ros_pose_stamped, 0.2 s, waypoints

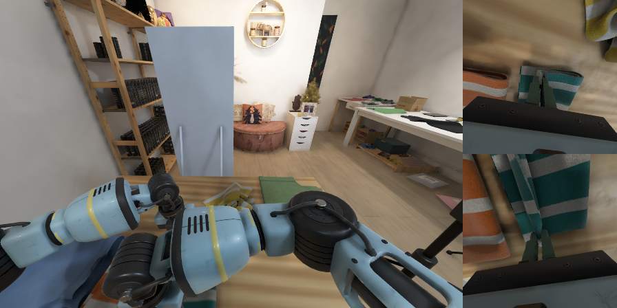R 349 144 328, 0 -6 -100, 1 -100 6, 9. L 537 151 327, 0 -16 -99, -1 -99 16, 5. Base. Head 0 29. Camera 213 0 816, 88 0 -48, 0 -100 0
right_pose: {position: {x: 0.3487, y: 0.1440, z: 0.3283}, orientation: {x: 1.000, y: 0.004, z: -0.001, w: 0.029}}
right_gripper: {position: 0.0088}
left_pose: {position: {x: 0.5371, y: 0.1514, z: 0.3274}, orientation: {x: 0.997, y: -0.005, z: 0.003, w: 0.081}}
left_gripper: {position: 0.0049}
base: {forward: 0.0000, left: 0.0000, turn_left: 0.000}
head: {pan: -0.001, tilt: 0.499}

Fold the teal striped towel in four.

right_pose: {position: {x: 0.3480, y: 0.1513, z: 0.3212}, orientation: {x: 1.000, y: 0.004, z: 0.000, w: 0.025}}
right_gripper: {position: 0.0051}
left_pose: {position: {x: 0.5368, y: 0.1584, z: 0.3205}, orientation: {x: 0.996, y: -0.009, z: 0.003, w: 0.084}}
left_gripper: {position: 0.0000}
